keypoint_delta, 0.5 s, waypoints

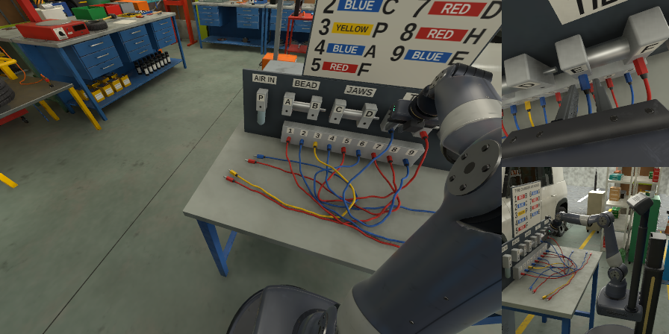R 460 346 501, 18 82 54, 95 0 -32, 27. Base. Camera 531, 0 73 69, 100 0 0

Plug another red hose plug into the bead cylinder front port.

R495470427535500496525500476 B500500500
